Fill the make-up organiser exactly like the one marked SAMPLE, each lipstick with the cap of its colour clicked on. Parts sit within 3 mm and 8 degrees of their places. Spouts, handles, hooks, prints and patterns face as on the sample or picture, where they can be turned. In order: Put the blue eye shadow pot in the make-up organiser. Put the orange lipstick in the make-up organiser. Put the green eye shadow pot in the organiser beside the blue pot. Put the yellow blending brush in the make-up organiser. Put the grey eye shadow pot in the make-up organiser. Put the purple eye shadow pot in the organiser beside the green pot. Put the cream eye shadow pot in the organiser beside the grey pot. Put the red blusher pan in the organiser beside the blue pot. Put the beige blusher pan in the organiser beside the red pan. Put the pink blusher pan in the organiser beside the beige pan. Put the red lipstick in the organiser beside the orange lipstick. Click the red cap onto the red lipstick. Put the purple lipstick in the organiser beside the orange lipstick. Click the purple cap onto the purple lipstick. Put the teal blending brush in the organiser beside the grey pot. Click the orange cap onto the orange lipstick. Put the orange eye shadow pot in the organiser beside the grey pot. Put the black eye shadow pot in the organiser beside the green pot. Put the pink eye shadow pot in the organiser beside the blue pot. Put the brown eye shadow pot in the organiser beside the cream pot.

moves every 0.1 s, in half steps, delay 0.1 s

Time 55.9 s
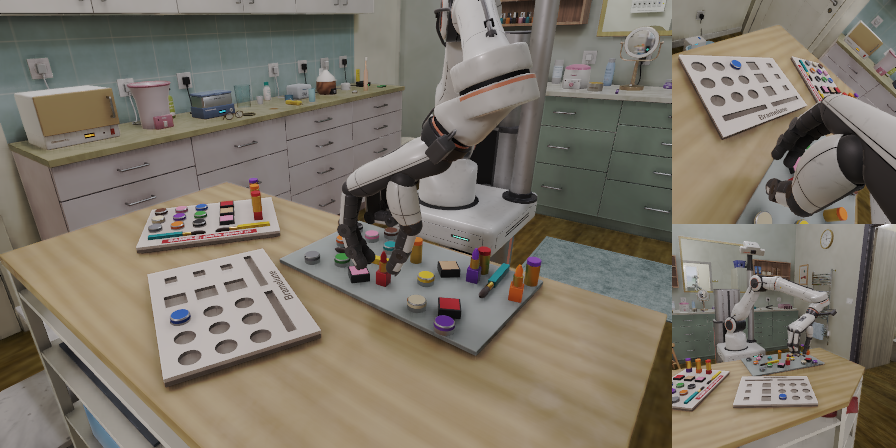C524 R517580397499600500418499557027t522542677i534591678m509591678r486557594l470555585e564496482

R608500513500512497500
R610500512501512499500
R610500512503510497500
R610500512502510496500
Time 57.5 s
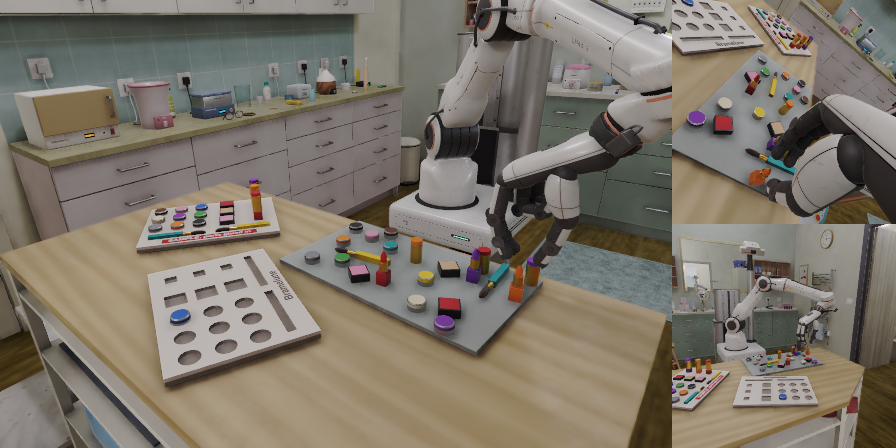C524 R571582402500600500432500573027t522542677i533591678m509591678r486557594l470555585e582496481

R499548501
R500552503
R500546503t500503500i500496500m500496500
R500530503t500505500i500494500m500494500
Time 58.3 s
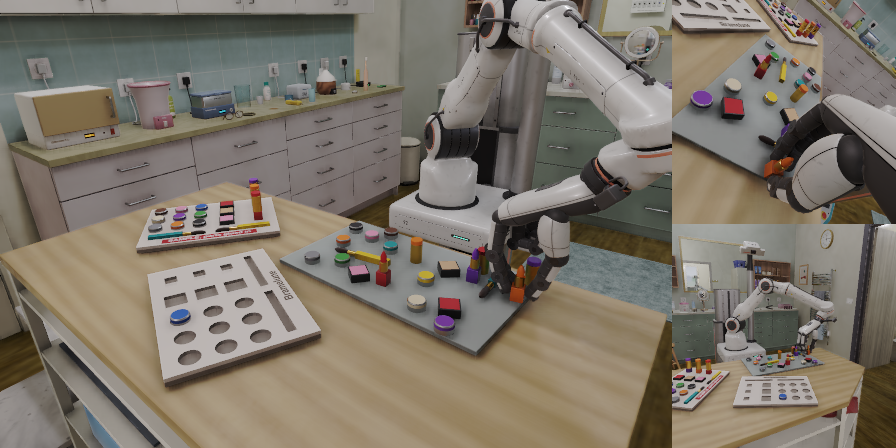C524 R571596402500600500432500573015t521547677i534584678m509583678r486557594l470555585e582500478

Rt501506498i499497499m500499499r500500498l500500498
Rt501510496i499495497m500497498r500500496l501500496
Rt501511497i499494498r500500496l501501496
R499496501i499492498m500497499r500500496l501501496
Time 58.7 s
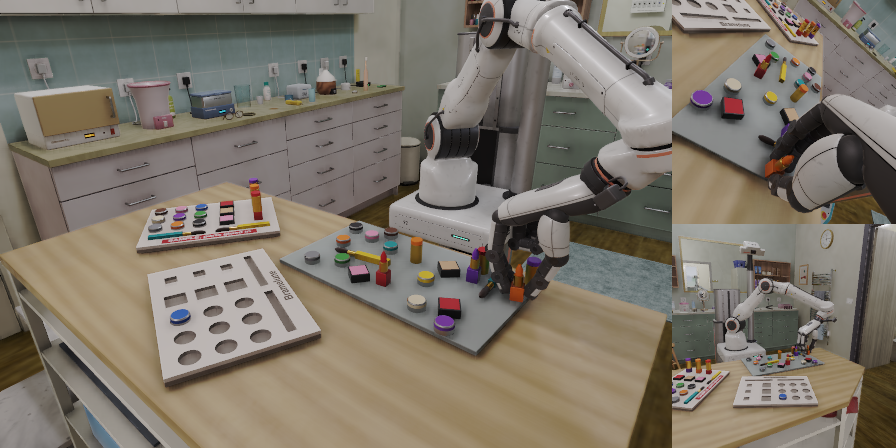C524 R571596402500600500432500573011t521550675i534584678m509580676r486557591l470556582e582499478

R499490501t502508498r500500496l501501496
R497478503i498490497m500498500r500501496
R486460505500498500500t503509498r500501496l500501497
R470444508500494500500i498490497r500501496l500501497
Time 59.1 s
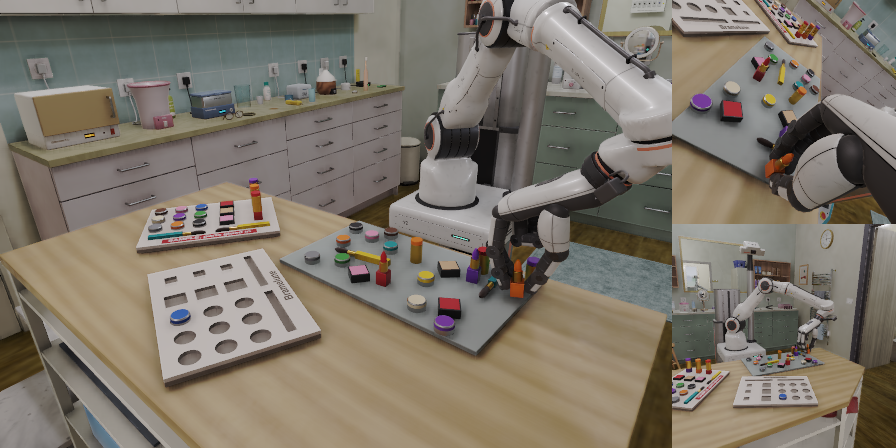C524 R571593402500600500432500573009t520551676i534584679m509578676r486557586l470557577e582499478

R446436511500490500500
R426440516500486500500i498489497m500499500r499501497l500501497
R413454519500484500500
R407470522501482501500r499502498l500501498
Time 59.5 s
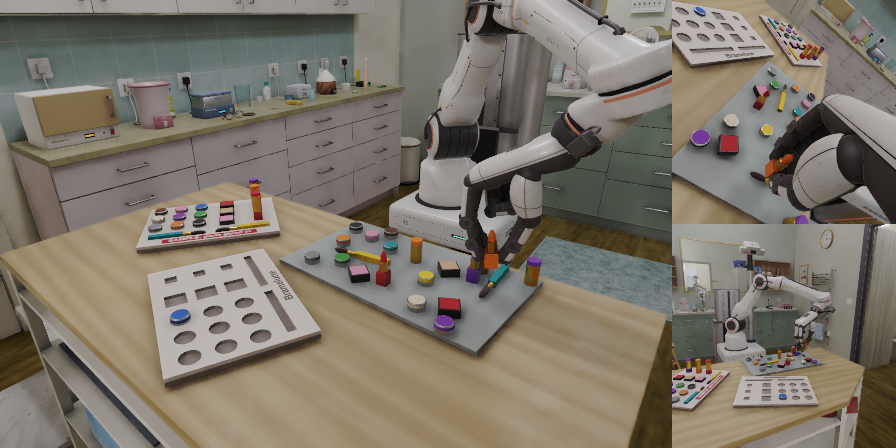C524 R557580404501600500426501567009t520550676i535584679m509577676r486558582l469558574e578493485

R403484520501482501500
R403494520500482503500
R404498522500482503500t504510498r500502498
R404498522500482503500
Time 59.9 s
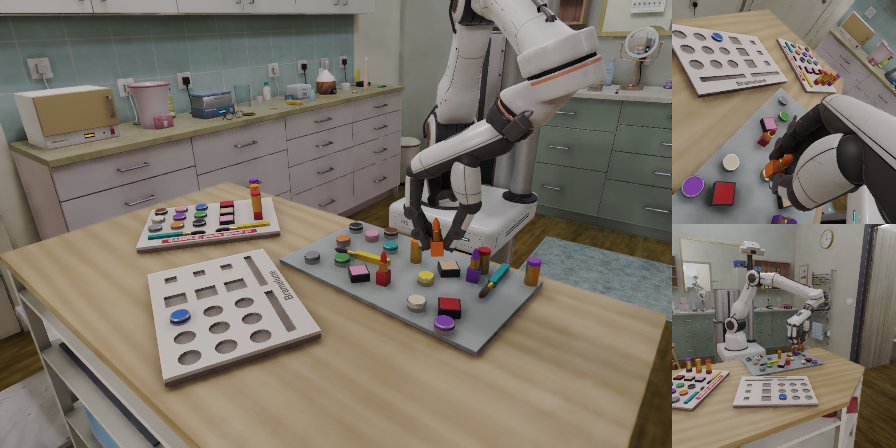C524 R536578408501600500417501556008t520550676i535583679m509576676r486560580l469559573e571488493

R403500520500482503500
R403500520500482503500t504508498i498491497m500501500
R405498520499482501500t504505498i498492497m500502501
R405498520499482501500t503504499i498493498m500503501r500500501
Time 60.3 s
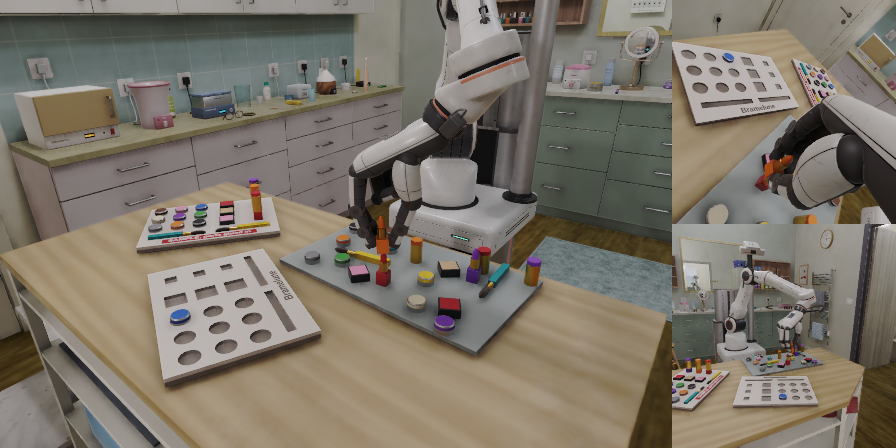C524 R515578412501600500410501544009t521550677i535584679m509577676r486561579l469559572e566485499

R403498520500482503500t503504499i498494498l501500501
R403500520500482503500t503509498i498492498m500499500
R403500520499482501500t503512497i498491497m500497499
R405498520499482501500i498490497
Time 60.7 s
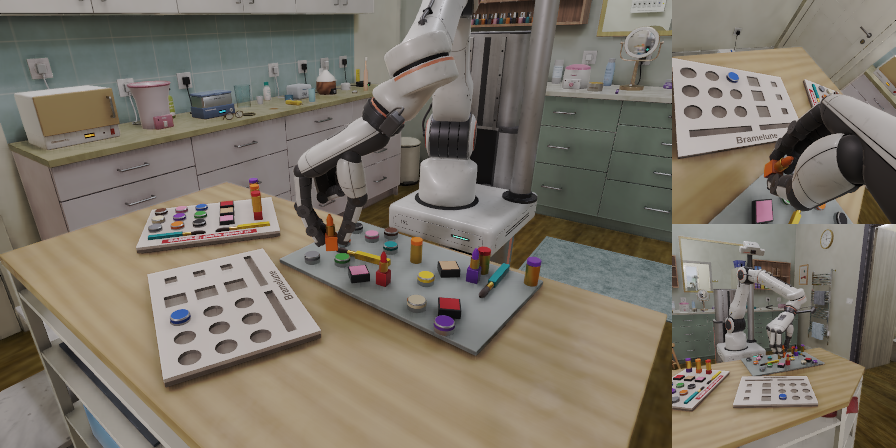C524 R494578416501600501405501531011t522549677i534583679m509578676r486561580l469559573e561484503

R405498520498482504500t502512497r499500499
R405498520498482504500t502510497l500500499
R403500520499482501500t502508498i499491497
R403504520499482501500t503507498m500501501
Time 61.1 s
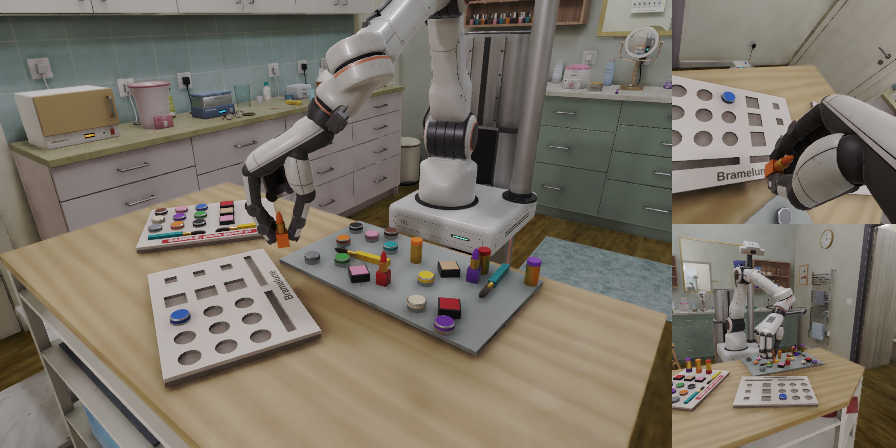C524 R473577421501600501401501517009t522550677i534584679m509576676r485561580l469559572e556484505

R404514519497482503500t503506499
R404524519497482503500i498492498l501500501
R404536519499482501500t502506499i498493498m500501501r500500501l501500502
R407546519499482501500t501505498i498494498m500502500r500499503l501499503
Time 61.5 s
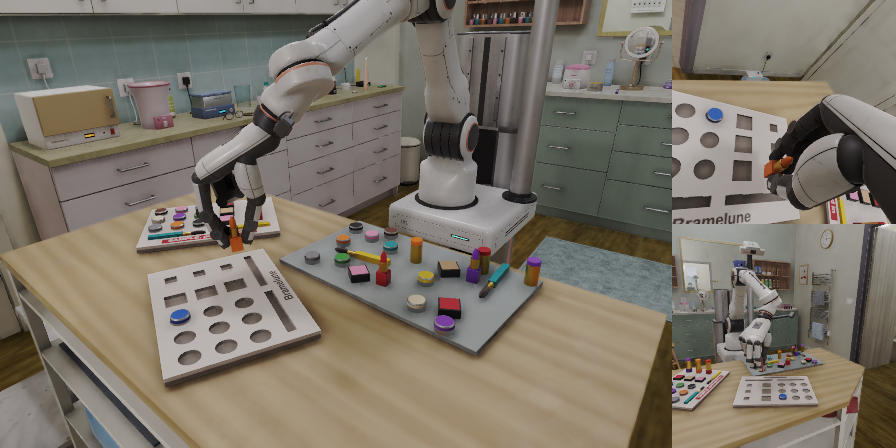C524 R451581425501600501400501503010t522548677i534583679m509577677r485561580l469559573e548487505

R420548518497486503500m500502500r500499504l501499503
R437542514498488504500t501504499i499495498r500499504l501498503
R461528508498492504500t501506499i499495498r500499504l501499503
R480516505t502510498i499493498m500498500r500499502
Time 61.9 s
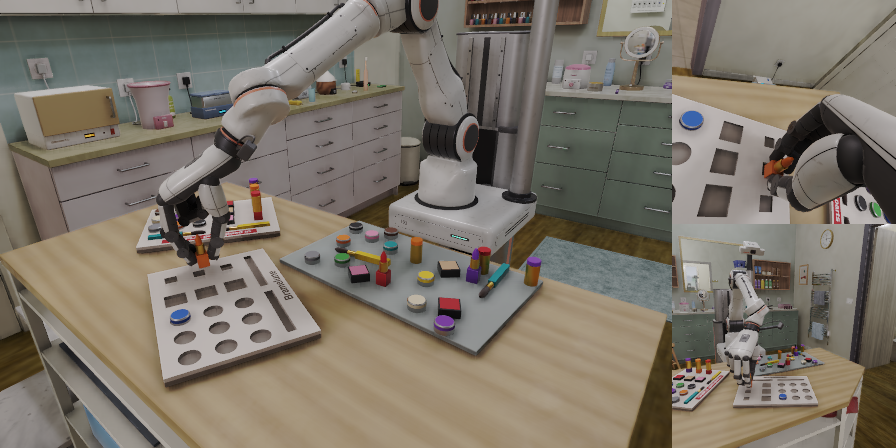C524 R435591428501600501400501492012t521548677i534583679m509579677r485559585l469557577e538491502

R493508501t502514496i498491497m500496498r500500498l501501499
R500502500499500501500i498490497r500501496l501501497
Rt502510497i498490497m500498499
R501498501t503508498i499491497m500500501r500501496l500501497
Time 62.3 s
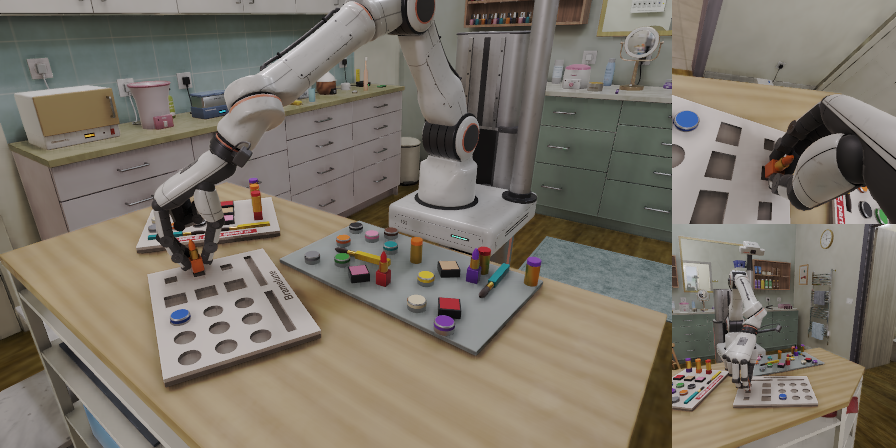C524 R434592428500600500400501491008t520550676i534584679m509576675r486560583l469558575e537492502

Rt503507498m500501501r500501497
R503502500505506503500r500501497l500501498
R507504499511510503500t503505499i498492498m500502501r500501499
R507506496510506502500r500500501l501500501
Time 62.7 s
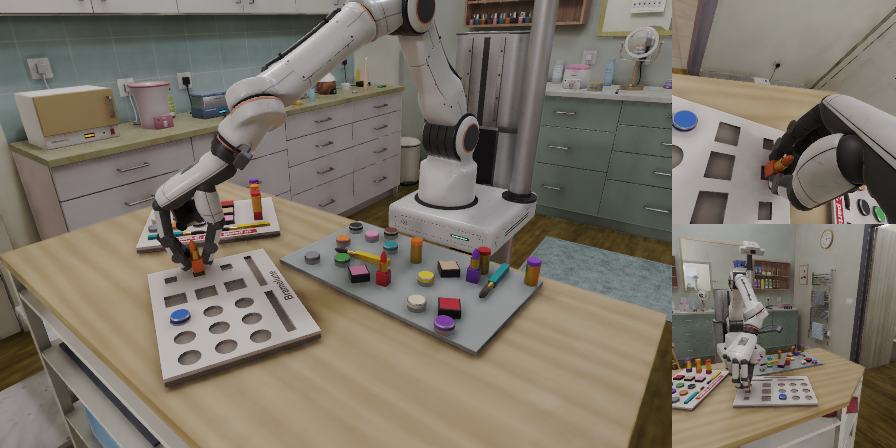C524 R434593428499600503400499494009t521550676i535583679m509576676r486561580l469559573e537492501

R503506497507502502500i498493498l501499502
R500504500t503505499r500499503l501499503
R500502497500500500500t502505499i499494498m500501500r500499503l501499503
R500502497497500500500t502504499i499495498r500499503l501499503
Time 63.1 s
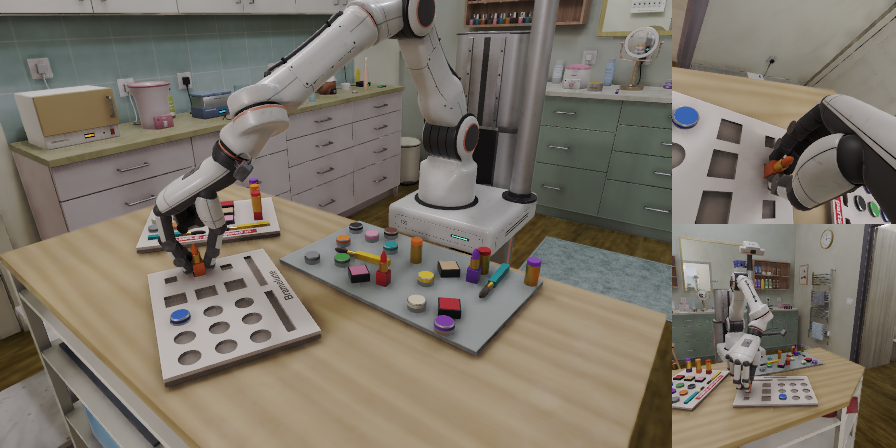C524 R434594428498600507400499496011t521548677i534583679m509578677r486560583l469558575e536494498

R500502500494500500500t501504499r500499503l501499503
R501502504492500500500m500501501r500499503l501499503
R501502507489500499500t502506498m500500501
R501502507490500501500t502508498i498494498m500499499r500500499l500500499
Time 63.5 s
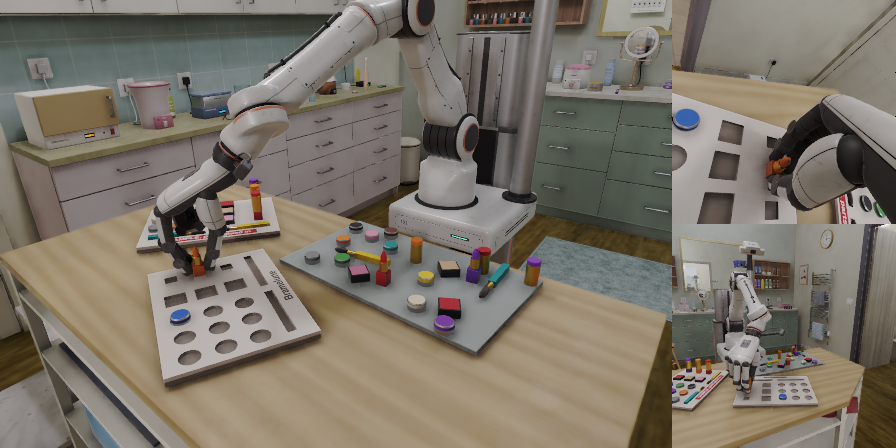C524 R434595427499600502400499496012t521548677i534583679m509579678r486558587l470557579e536494499

R503500506494500503500r499501497l500501497
Rt503509498i498492498m500498499r499501496
R501500501t503511497i498491497m500498499r500501496l501501497
Rt503512497i498490497m500498499r500501497l500501497
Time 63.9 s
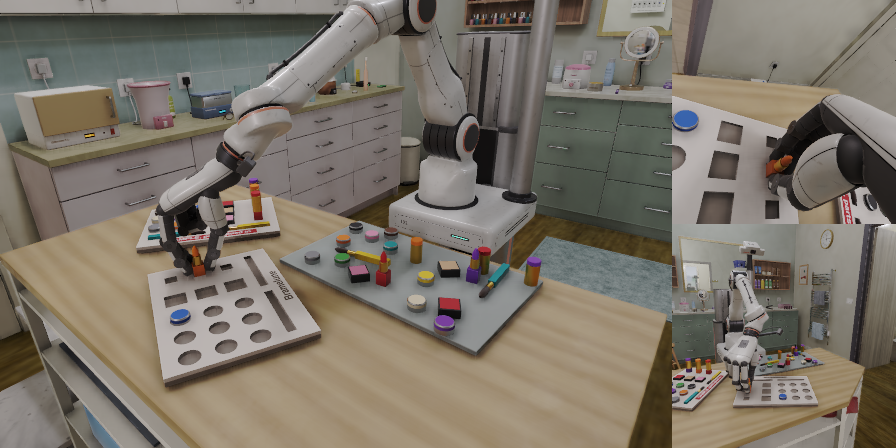C524 R434595428498600499400498496010t521549677i534583679m509577676r486559584l469557576e537492501

Rt503511497m500499500r500501497
Rt502508498i499493498
Rt501502499i500498499r500500501l501500501
Rt500499500i500501500m500501500
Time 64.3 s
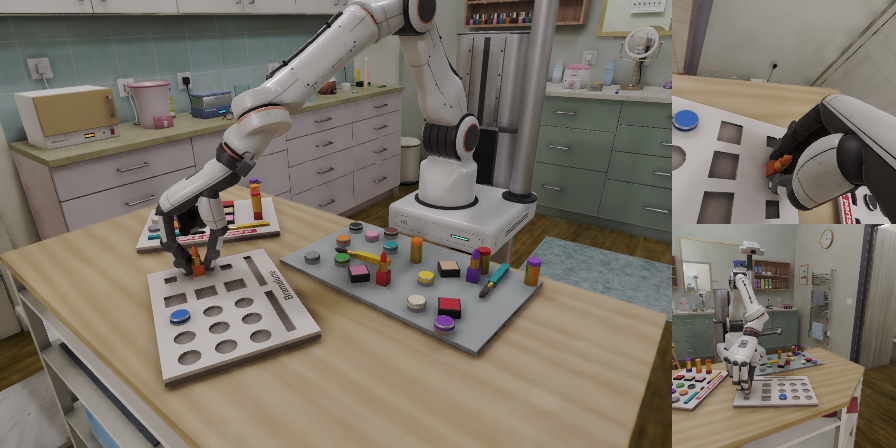C524 R434595428498600499400498496009t521549677i534584679m509576676r486560581l469558573e537492501

Rt500498500m500502500
Rt500497500i499501500m500503500
Rt500497500i499502500m500503500
Rt500494500i500506499m500508500r500499502l500499502
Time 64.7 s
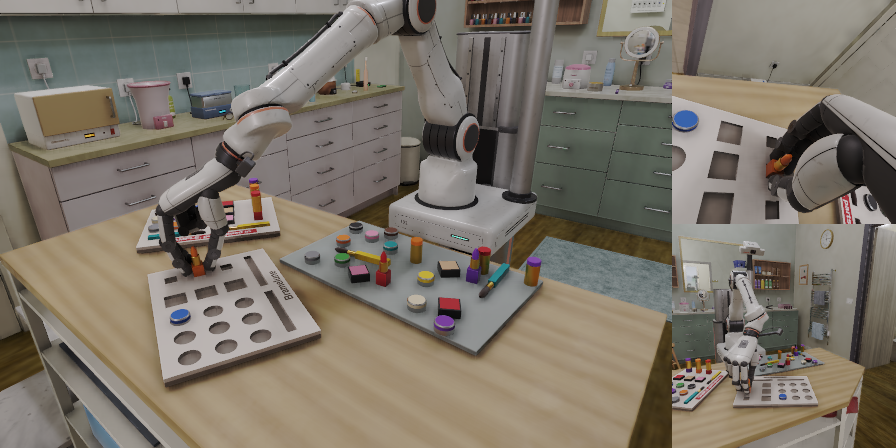C524 R434596428498600499400498496013t521548676i534586679m509578676r486560582l469558575e537492501

Rt501493500i500506499m500509501r500499503l501497504
Rt501493500i500503499m500508501l501498505
Rt501494501m500504501r500499503l501498504
R501496501i500499500m500502501r500500503l501499504
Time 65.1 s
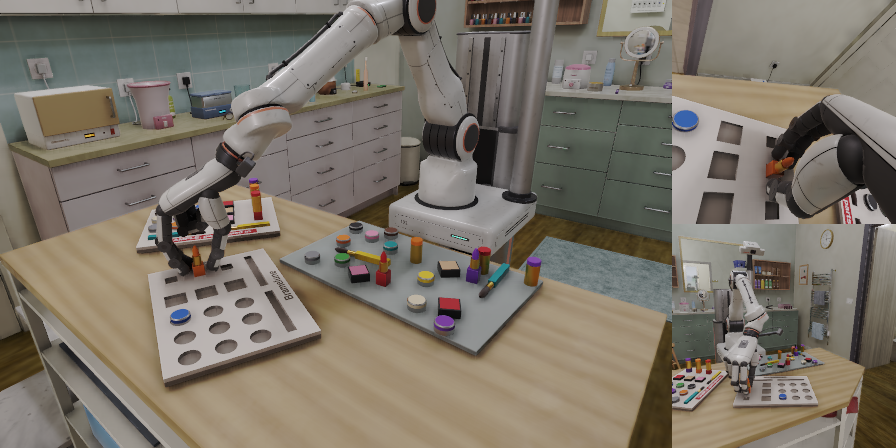C524 R434596428498600499400498496027t521541676i534591678m509588677r486559586l470556579e537492501

R500490500500500497500t500497501r500500503
R500478500502500496500t500500501i500499500r500500503l500500503
R499458501t500504500r500500503
R501444501501500499500t500501499i500504500m500505500r500500503l500501502
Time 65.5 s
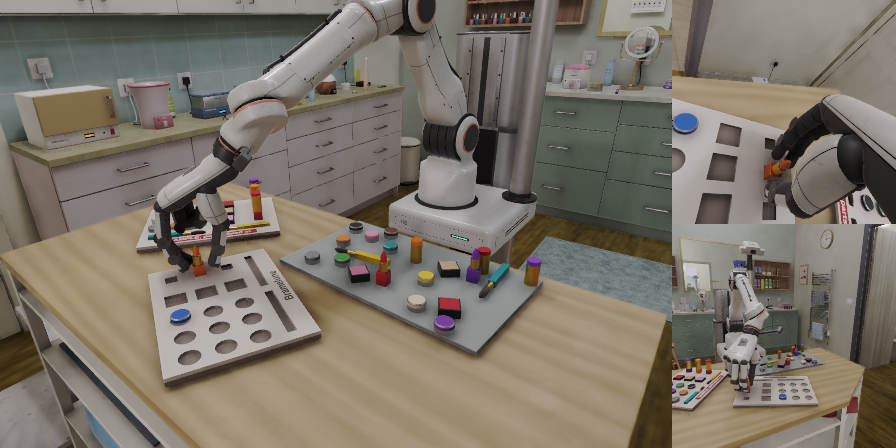C524 R434593428500600500400500496030t522539677i534590678m509589678r486558590l470555583e537492501

R501440501r500500503
R504448502r500499502
R518466502500502500500
R537484505500504500500r500499501
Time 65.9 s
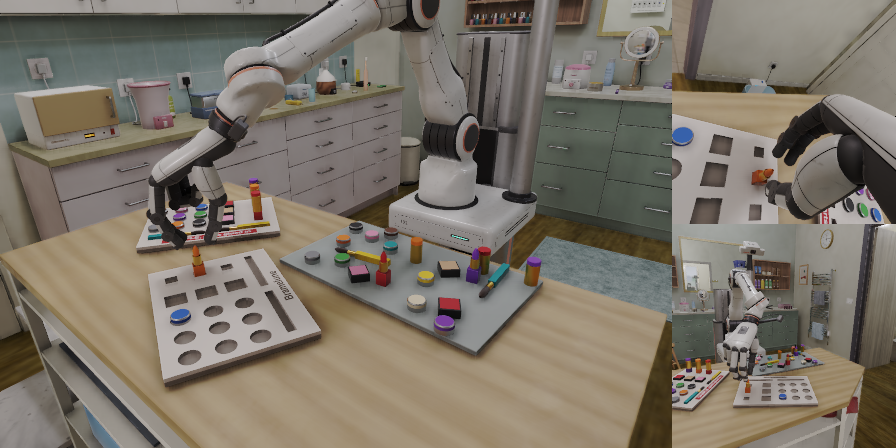C524 R435581428500600500400500496033t522539676i534594678m509594678r486558593l470556585e539491503

R560494507500508500500
R579498510500510500500
R593498508500510500500
R600498510501512499500
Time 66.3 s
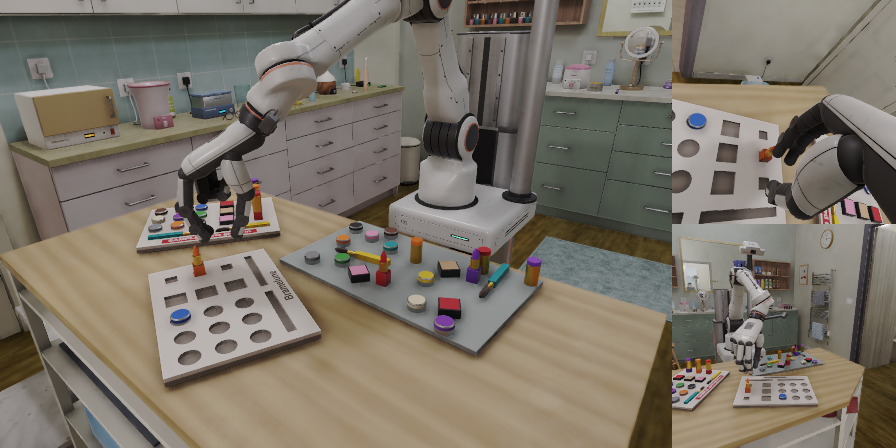C524 R449580429499600499400500503033t522539676i534594678m509594678r486557594l470556585e546486507

R600498510501512499500
R601500511501512499500
R599506511501512499500
R601512511500512497500
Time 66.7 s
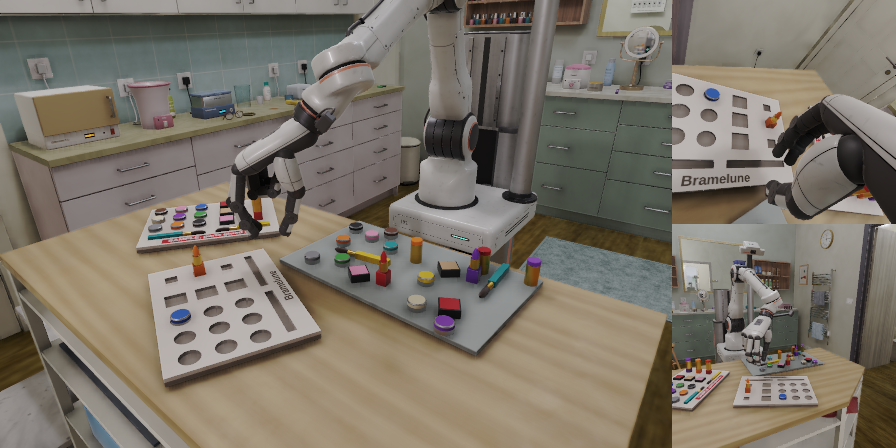C524 R471580431499600499401499512033t522539676i534594678m509594678r486557594l470556585e557482513

R599522511502512496500
R596532511502510496500
R586540509500510497500
R568538506500508497500
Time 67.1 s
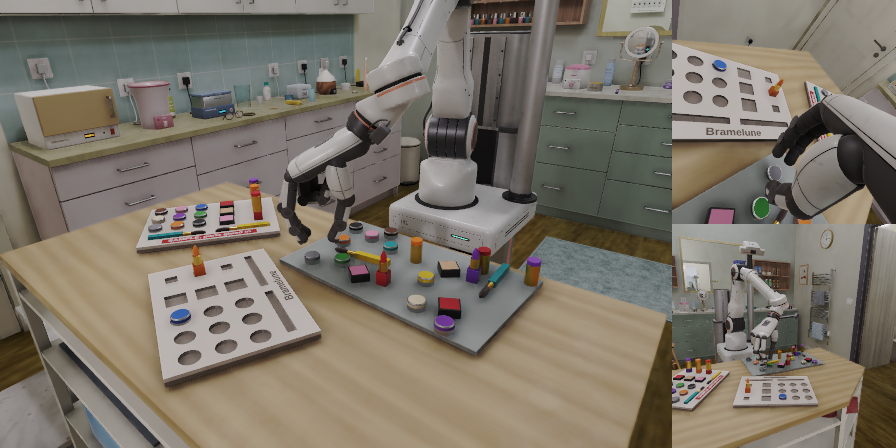C524 R492586433499600499402499520033t522539676i534594678m509594678r486557594l470556585e564480517

R544530507
R522518504503502497500
hold
hold
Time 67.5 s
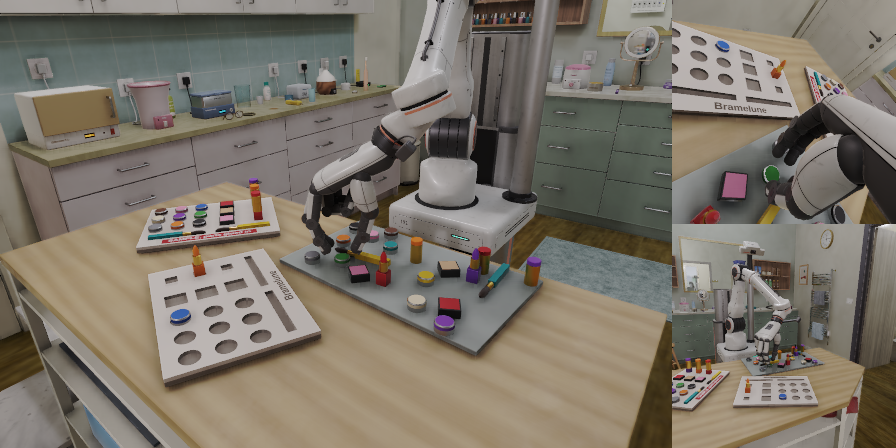C524 R500592434499600500403499524033t522539676i534594678m509594678r486557594l470556585e566480516

R500500503499500499500
R500500503
hold
hold
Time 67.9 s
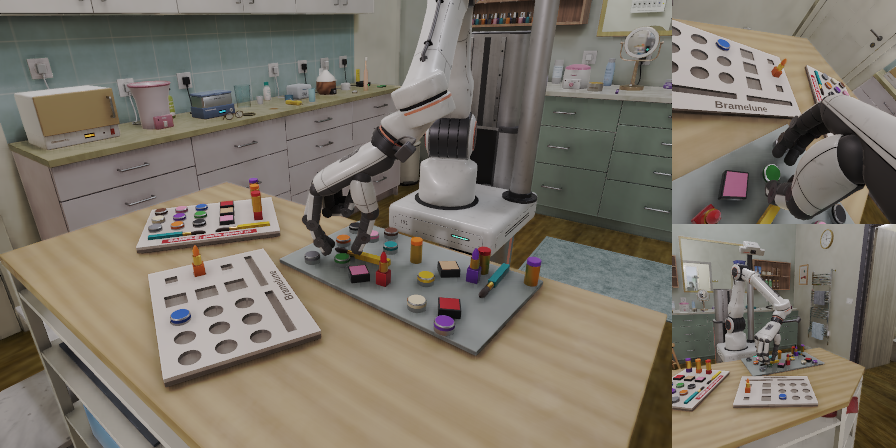C524 R500592434500600500403500524033t522539676i534594678m509594678r486557594l470556585e565480516

hold
R500506500
R500514500500502500500
R500520503
R500518503t500501500i500497500m500497500
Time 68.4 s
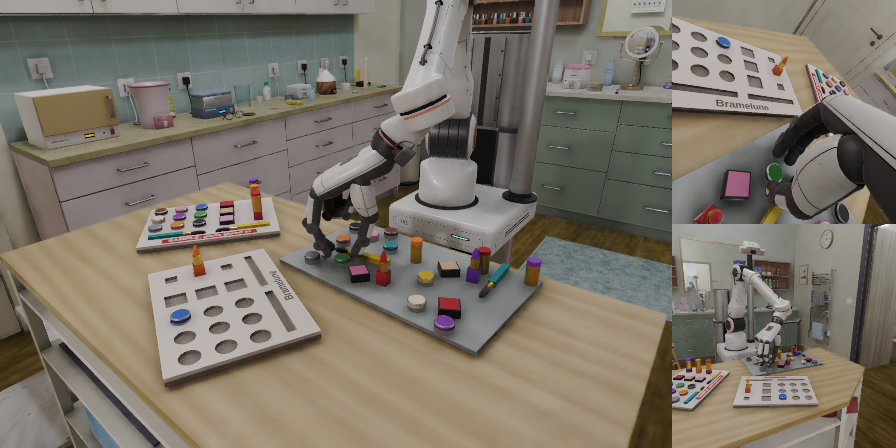C524 R500594434500600500403500525033t522539676i534594678m509594678r486557594l470556585e565480515

R500514503t500507500i500495500m500495500
R500508503t500509500i500495500m500495500
Rt500503500i500495500m500495500
Rt500498500i500499500m500499500
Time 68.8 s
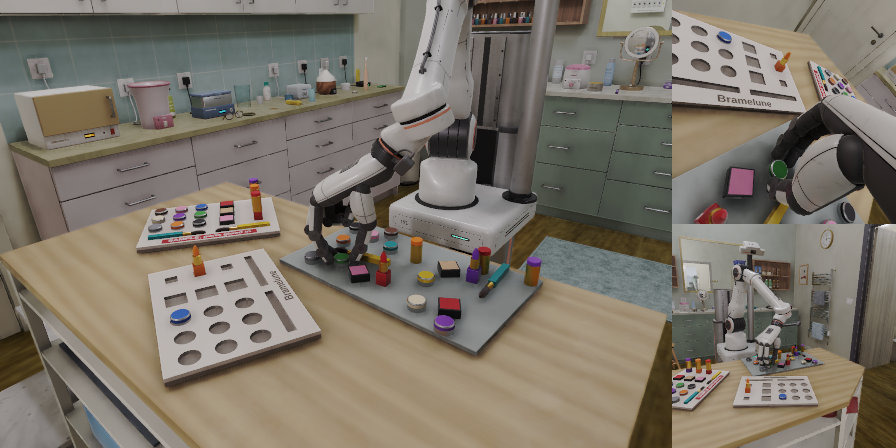C524 R500597434500600500403500525024t522544677i534589678m509589678r486557594l470556585e564480514

Rt500503499i500498499m500498499r500500499l500500499
Rt501510497i499497498m500497498r500500496l501500496
Rt501513497i499495499m500496498
Ri499495499m500496498r500500496l501501496
Rr500500496l501501496
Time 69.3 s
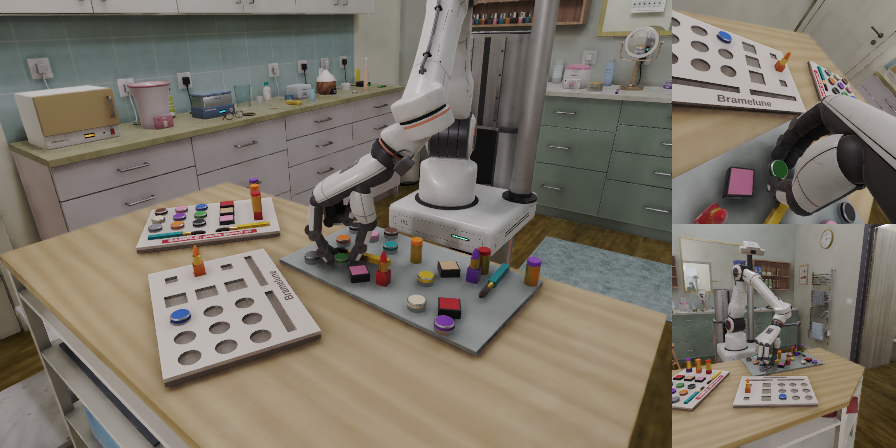C524 R500597434500600500403500525022t522545676i534589678m509589677r486557590l470556581e564480514

R500492500i499494498m500495498r500500496
R497484500r499501496l500501497
R489474494r499501496l500501497
R475472485500504500500
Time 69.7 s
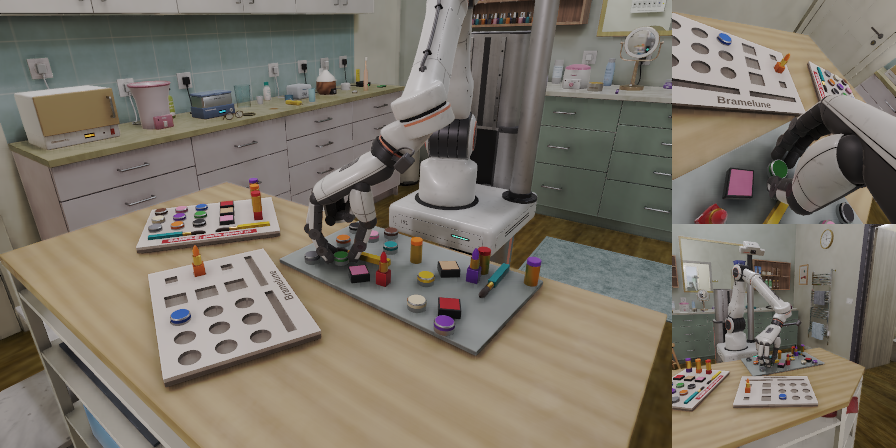C524 R500595433500600500403500524022t522546676i534589678m509589677r486557586l470557577e565480514

R456480469500508500500r500501496l500501497
R440492457500508500500
R428498449500510500500
R424500445500512500500r499502499l500501499
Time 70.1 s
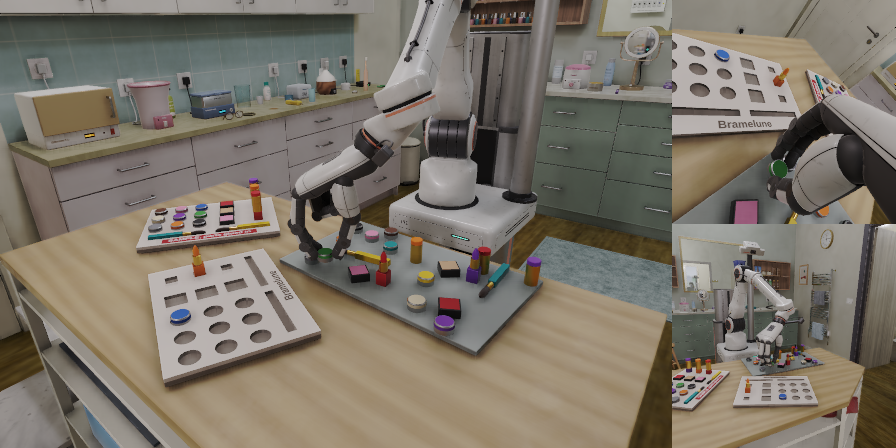C524 R491591427500600500404500529022t522546676i534589678m509589677r486558581l469558573e561483508

R422500443499510501500
R419498443497510503500
R421498445497512503500r500502499
R421498445499512501500
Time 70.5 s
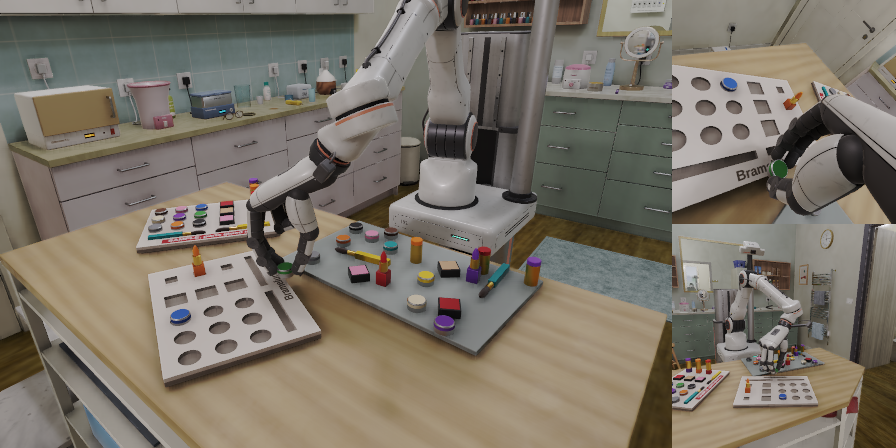C524 R474591414501600501407501537022t522546676i534589678m509589677r485560580l469560573e551492493

R424500445499510501500
R425502446497510503500
R434506454497508503500
R448510463499506501500
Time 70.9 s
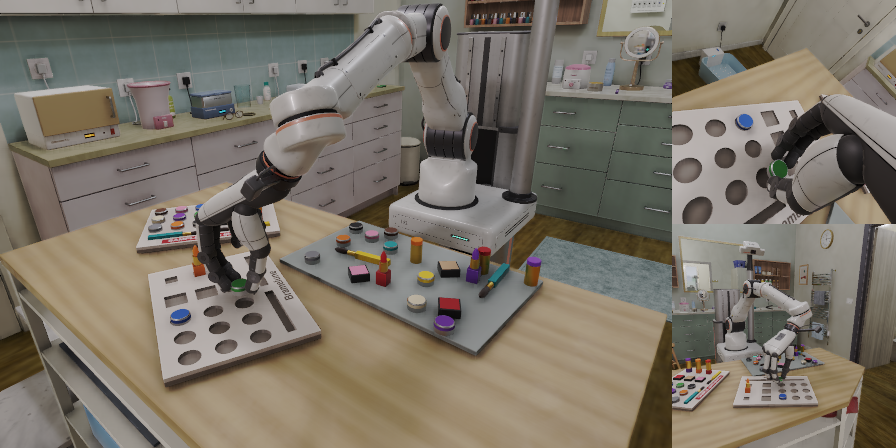C524 R457592402501600501411501545022t522546676i534589678m509589677r486561580l469560572e539507478

R467506478499504501500
R482504489497502503500
hold
hold
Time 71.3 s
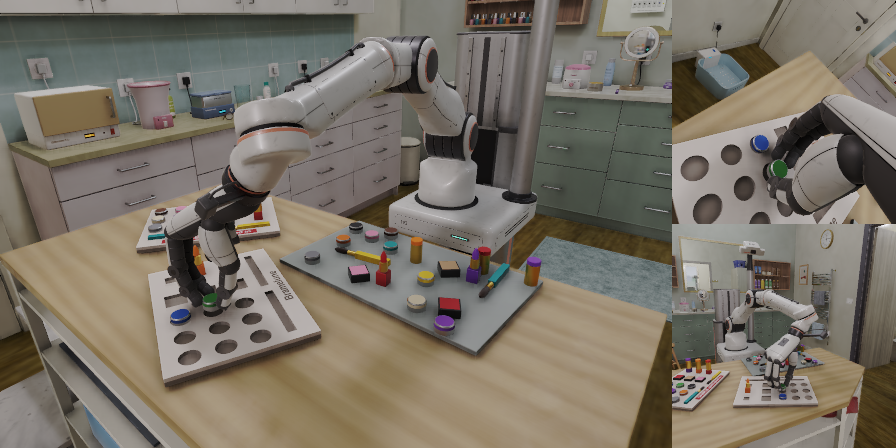C524 R449594396501600500412501548022t522546676i534589678m509589677r486561580l469560572e534518472

hold
hold
hold
R500496500
hold
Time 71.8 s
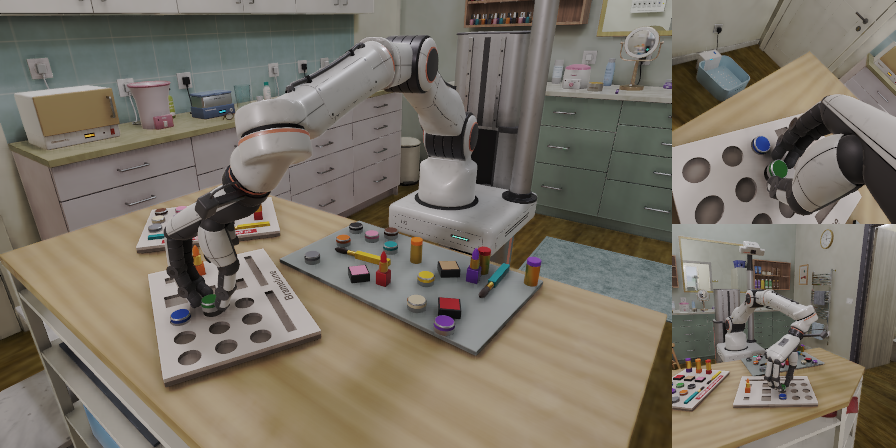C524 R449594396500600500412500548022t522546676i534589678m509589677r486561580l469560572e534517472

hold
hold
R503500503
R504504504
R503506503
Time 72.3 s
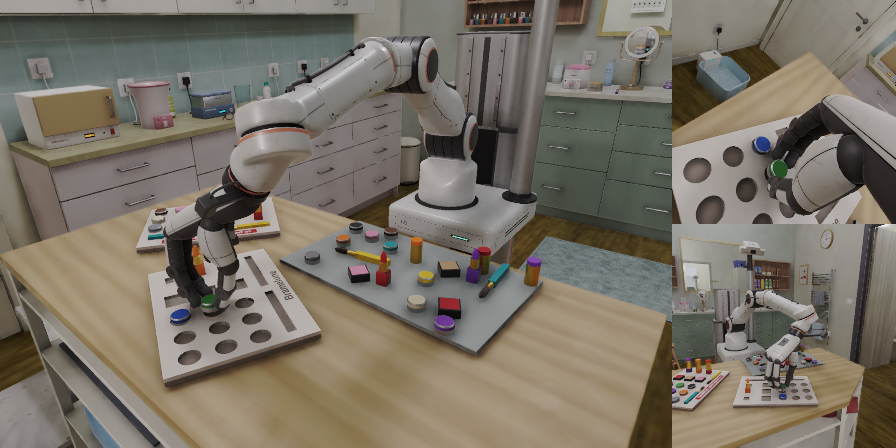C524 R449594396500600500412500548022t522546676i534589678m509589677r486561580l469560572e534518472

R500506503
R500504503
R500502503t500508498i499496499m500496499
R501502501t500503500i500499500m500499500
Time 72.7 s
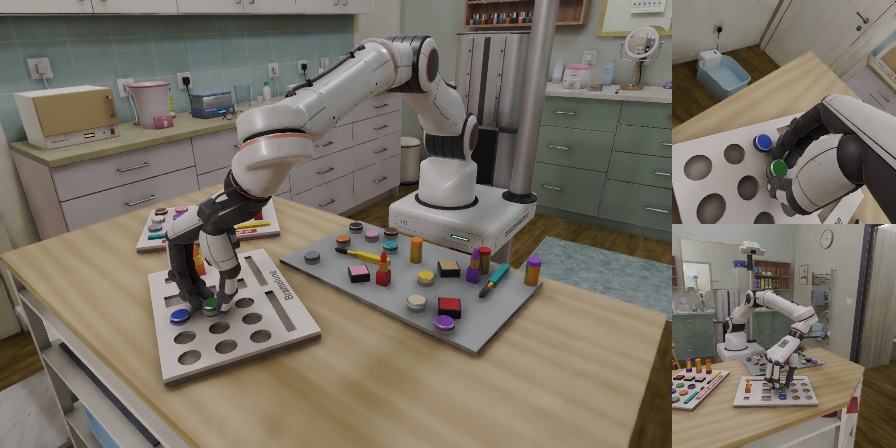C524 R449595396500600500412500548022t522546676i534589678m509589677r486561580l469560572e534518472

Rt500499500i500501500m500501500
Rt500499500i500501500m500501500
R500500503t500498500i500502500m500502500
Rt500498500i500502500m500502500
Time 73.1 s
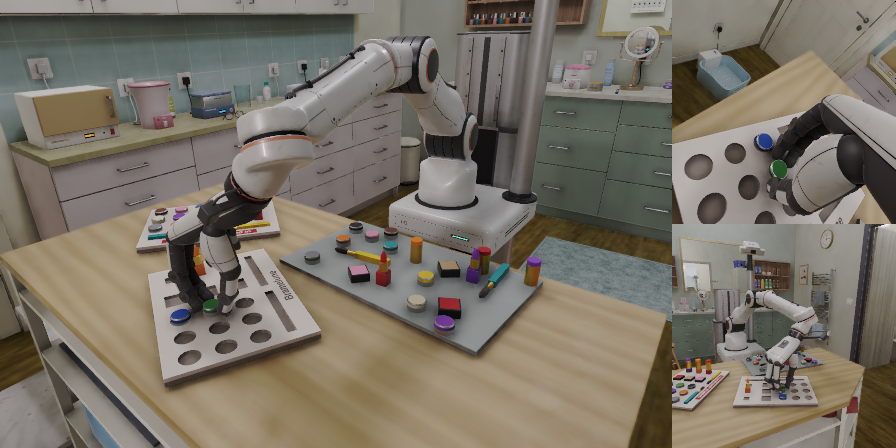C524 R449596396500600500412500548025t521544676i534590678m509590678r486561580l469560572e534518472

R501498504i500502500
R501490504t500498500
R503482503501502501500
R510476508501508501500t500498500m500501500r500497504l501497503
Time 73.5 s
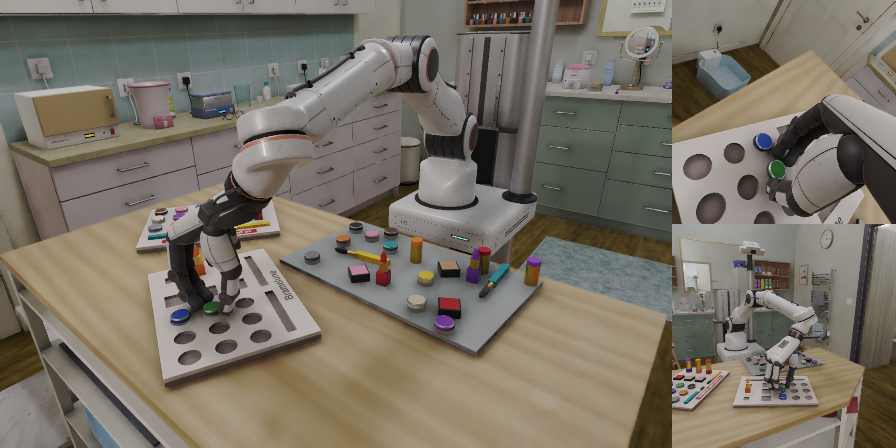C524 R449595396500600500412501548028t521542676i534592678m509592678r486561580l469560572e534517472

R521478514500516500500t500502500i500497500m500497500r500496514l501496512
R533484524500524500500t500504500i500495500m500495500
R542494532500532500500i500495500
R549500534500536500500t500501500i500499500m500499500
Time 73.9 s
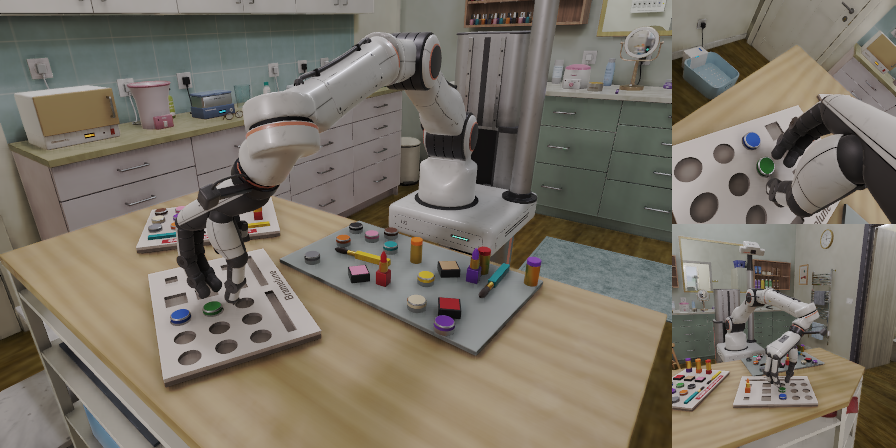C524 R453591399500600500418500557025t521543676i534590678m509589678r486557591l469555583e536516472

R551498535501538499500t500505499i499497499m500498499r500500499l501500499
R551498535501538499500t500499500i500499500m500499500r500500501l501500500
R552500537501540499500t500503499i500497499m500498499r500500499l501500499
R552500537501538499500t501507498i500496499m500496499r500500496l500501497
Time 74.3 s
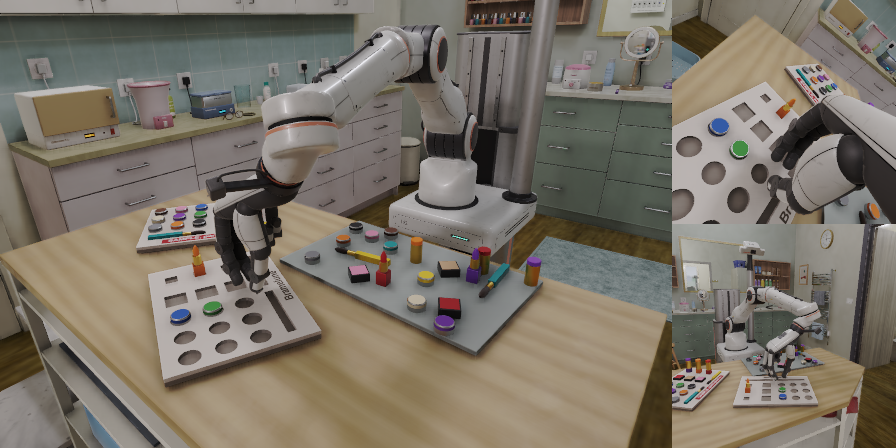C524 R464591405499600499437500578018t522547676i533586678m509586677r486557593l470555584e539513473

R552500537503538497500t500500501i500501501m500501501r500500501l500500501
R552500537503538497500t500499501i500501501m500501501r500500502l500500501
R551500535500540497500t499496502i500502501m500502501l500500502
R552500537500540497500m500501500
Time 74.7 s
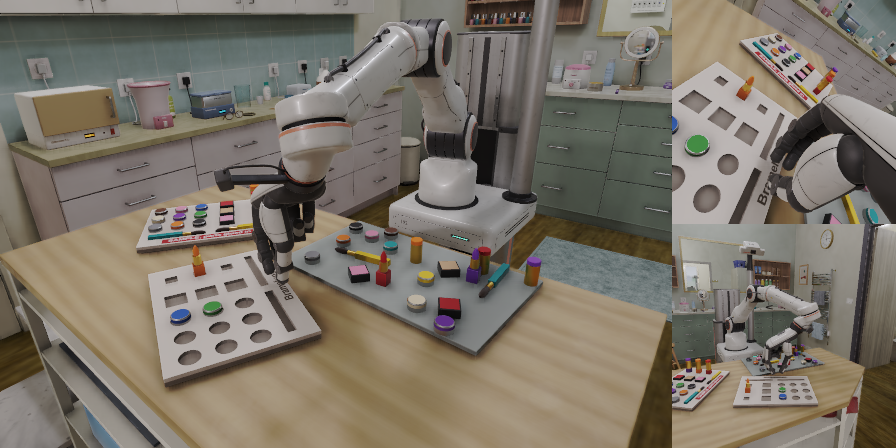C524 R475591413499600500462500593017t522548676i534586678m509586678r486557593l470556584e541510474

R550500538501538499500
R552500537501538499500
R552498537503538497500
R550500538502540496500
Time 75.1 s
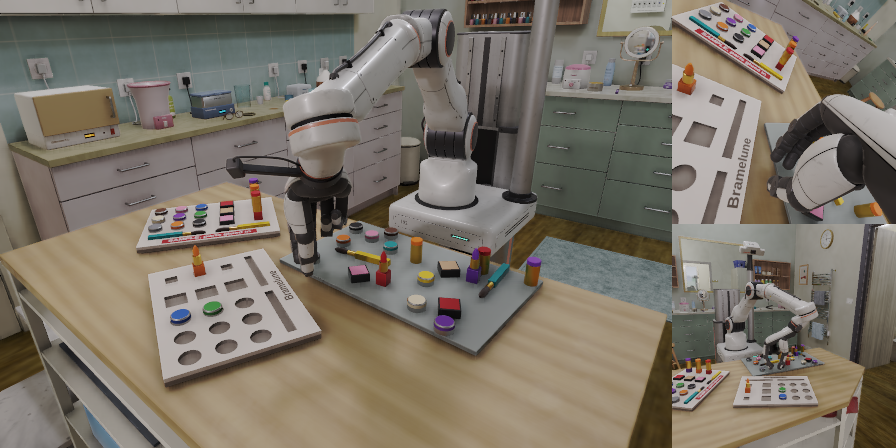C524 R486591420499600499491501600019t521546677i533586678m509587678r486557594l469556584e542506477

R550500538500540497500
R550500538501538499500
R552498537501538499500
R552498537500538497500
